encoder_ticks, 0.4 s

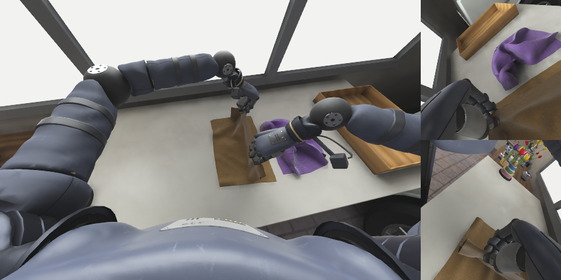R joints 86 69 -95 135 106 -56 -42, 317 -152 103, 1 -1 -100, -18 98 -1, 0, tips 15 44 124, 20 58 125, 4 54 127, -13 50 121, -28 52 109. L joints 86 11 -90 79 93 -52 -13, 538 -113 103, 0 1 -100, -21 98 1, 0, tips 15 -37 124, 22 -51 126, 3 -49 127, -13 -47 122, -28 -49 109. Torso joints 618. Base. Head 3 58. Camera 119 3 535, 53 3 -85, 6 -100 0
3028,2829,971,3583,3258,1413,1571,0,15,44,124,20,58,125,4,54,127,-13,50,121,-28,52,109,3021,2175,1019,2947,3110,1452,1904,0,15,-37,124,22,-51,126,3,-49,127,-13,-47,122,-28,-49,109,618,0,0,2048,2086,2708

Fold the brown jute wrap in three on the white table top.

2957,2872,941,3542,3235,1437,1461,0,18,72,111,20,44,119,5,44,121,-13,49,121,-28,52,109,2968,2109,1005,2858,3080,1487,1874,0,19,-64,112,19,-35,118,5,-38,121,-13,-47,122,-28,-49,109,618,0,0,2048,2086,2708
